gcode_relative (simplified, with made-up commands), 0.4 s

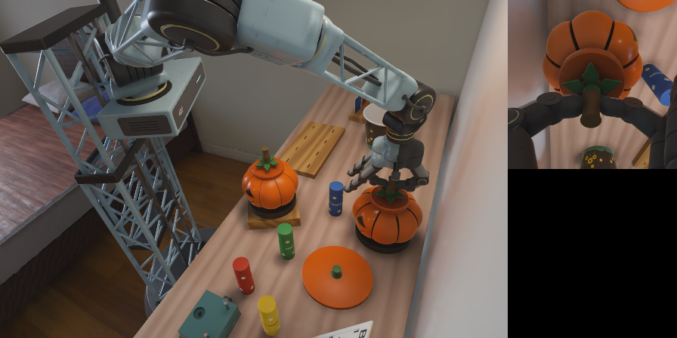R 726 -145 189, 4 9 -100, -96 29 -1, 15, tips 0 -21 155, 30 106 172, 0 17 157, -30 107 171. Base. Camera 510 -794 818, -17 75 -64, 99 10 -14

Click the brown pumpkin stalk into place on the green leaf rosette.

G91 G1 X0.2 Y-0.1 Z14.5 A0.0 B0.0 C0.0 S0.0
